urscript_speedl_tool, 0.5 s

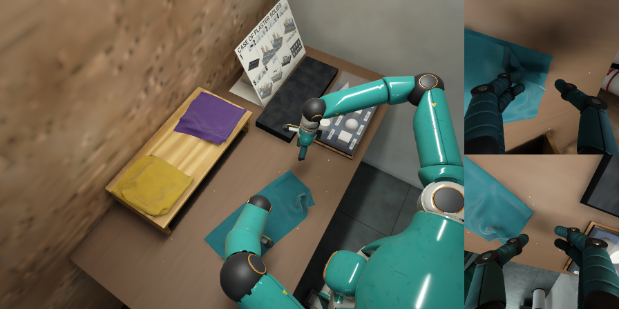R 219 989 600, -1 100 0, 22 1 98, 41, tips 0 -29 145, 12 28 146, -12 28 146. L -10 1063 247, -24 91 -35, -48 -42 -77, 49, tips 0 30 145, 12 -38 148, -12 -35 148. Base. Camera 1121, -3 86 51, 100 4 0

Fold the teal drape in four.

speedl(in_tool([0.000, 0.000, 0.000, 0.00, 0.00, 0.00]), a=5) # right
rq_move(172) # right
set_thumb([0.000, 0.000, 0.000]) # right
set_index([0.000, 0.000, 0.000]) # right
set_middle([0.000, 0.000, 0.000]) # right
speedl(in_tool([-0.001, 0.026, -0.030, 0.45, -0.03, 0.13]), a=5) # left
rq_move(170) # left
set_thumb([0.000, 0.000, 0.000]) # left
set_index([0.000, 0.004, 0.000]) # left
set_middle([0.000, 0.000, 0.000]) # left
set_base([0.000, 0.000, 0.000])
